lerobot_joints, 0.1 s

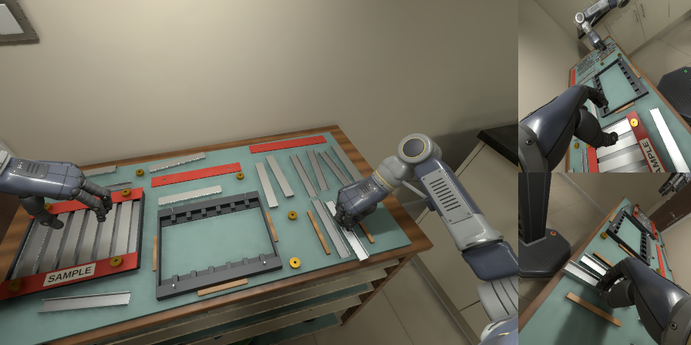R joints 57 54 -65 75 86 -102 -88, 449 -268 893, 0 0 -100, -19 98 0, 0, tips 15 40 124, 24 53 126, 6 54 125, -10 40 65, -21 39 59. L joints 75 73 -60 96 107 -100 -52, 399 302 1063, 0 0 -100, -24 97 0, 59, tips 15 -9 124, 24 -81 125, 6 -85 125, -10 -40 66, -21 -39 60. Torso joints 594. Base. Camera 114 -6 1456, 69 -5 -72, -8 -100 0
{"right_j1.pos": 57.5, "right_j2.pos": 54.4, "right_j3.pos": -65.1, "right_j4.pos": 75.4, "right_j5.pos": 86.2, "right_j6.pos": -101.6, "right_j7.pos": -87.5, "right_grip.pos": 0, "right_thumb_x.pos": 14.9, "right_thumb_y.pos": 39.7, "right_thumb_z.pos": 124.3, "right_index_x.pos": 23.9, "right_index_y.pos": 53.1, "right_index_z.pos": 126.0, "right_middle_x.pos": 6.2, "right_middle_y.pos": 53.9, "right_middle_z.pos": 125.0, "right_ring_x.pos": -9.8, "right_ring_y.pos": 40.4, "right_ring_z.pos": 65.3, "right_little_x.pos": -21.2, "right_little_y.pos": 39.2, "right_little_z.pos": 58.8, "left_j1.pos": 75.0, "left_j2.pos": 72.7, "left_j3.pos": -60.3, "left_j4.pos": 96.2, "left_j5.pos": 106.8, "left_j6.pos": -99.9, "left_j7.pos": -52.3, "left_grip.pos": 61, "left_thumb_x.pos": 15.1, "left_thumb_y.pos": -9.3, "left_thumb_z.pos": 124.4, "left_index_x.pos": 23.7, "left_index_y.pos": -81.3, "left_index_z.pos": 125.4, "left_middle_x.pos": 5.9, "left_middle_y.pos": -85.0, "left_middle_z.pos": 125.3, "left_ring_x.pos": -10.3, "left_ring_y.pos": -40.1, "left_ring_z.pos": 66.3, "left_little_x.pos": -21.3, "left_little_y.pos": -39.2, "left_little_z.pos": 59.7, "t1.pos": 594.2, "forward.pos": 0.0, "left.pos": 0.0, "turn_left.pos": 0.0}

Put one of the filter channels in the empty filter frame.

{"right_j1.pos": 57.5, "right_j2.pos": 56.0, "right_j3.pos": -63.6, "right_j4.pos": 77.8, "right_j5.pos": 87.8, "right_j6.pos": -102.7, "right_j7.pos": -83.3, "right_grip.pos": 0, "right_thumb_x.pos": 15.8, "right_thumb_y.pos": 50.6, "right_thumb_z.pos": 120.5, "right_index_x.pos": 22.1, "right_index_y.pos": 46.9, "right_index_z.pos": 123.4, "right_middle_x.pos": 6.1, "right_middle_y.pos": 49.5, "right_middle_z.pos": 123.0, "right_ring_x.pos": -9.8, "right_ring_y.pos": 40.4, "right_ring_z.pos": 62.9, "right_little_x.pos": -20.6, "right_little_y.pos": 39.2, "right_little_z.pos": 56.4, "left_j1.pos": 75.1, "left_j2.pos": 79.1, "left_j3.pos": -66.8, "left_j4.pos": 91.7, "left_j5.pos": 116.8, "left_j6.pos": -104.1, "left_j7.pos": -70.2, "left_grip.pos": 40, "left_thumb_x.pos": 15.2, "left_thumb_y.pos": -20.1, "left_thumb_z.pos": 124.4, "left_index_x.pos": 23.8, "left_index_y.pos": -69.5, "left_index_z.pos": 125.4, "left_middle_x.pos": 5.9, "left_middle_y.pos": -73.1, "left_middle_z.pos": 125.3, "left_ring_x.pos": -10.3, "left_ring_y.pos": -40.1, "left_ring_z.pos": 66.8, "left_little_x.pos": -21.7, "left_little_y.pos": -38.8, "left_little_z.pos": 60.3, "t1.pos": 594.4, "forward.pos": -0.2, "left.pos": 0.2, "turn_left.pos": 0.0}
